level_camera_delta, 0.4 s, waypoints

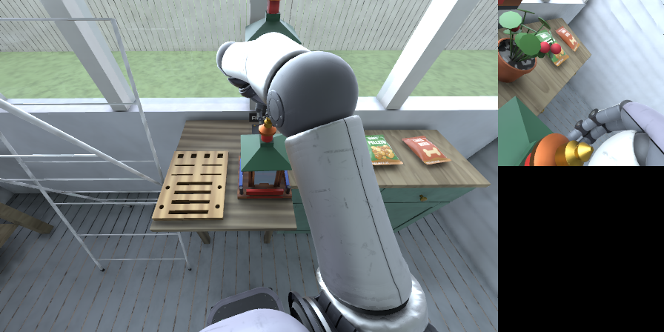R 59 347 454, 0 100 0, 100 0 -6, 25, tips 11 19 105, 20 58 105, 5 57 105, -8 36 47. Base. Head -15 51. Camera 1438, 0 78 63, 100 0 0

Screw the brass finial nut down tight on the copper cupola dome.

R500500500500409500504t502498500i500502500m500503500r500498505 B500500500
